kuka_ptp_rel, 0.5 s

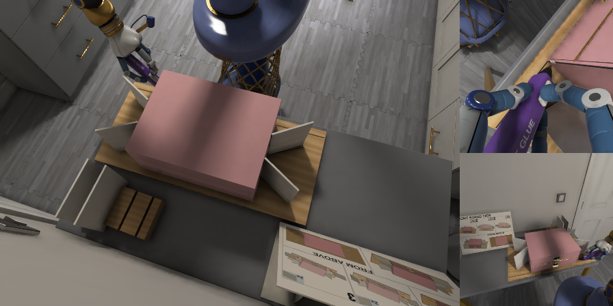R joints 25 33 -20 123 43 53 -99, 361 -139 92, 7 47 -88, 93 29 23, 21, tips 0 -14 147, 12 6 141, -21 18 146. Torso joints 578. Base. Camera 756 323 807, -32 -18 -93, -40 92 -4

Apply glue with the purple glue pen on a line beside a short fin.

PTP_REL {A1 -1.59, A2 -5.42, A3 -1.56, A4 -0.10, A5 -3.85, A6 3.80, A7 4.84}
GRIP(6.2)
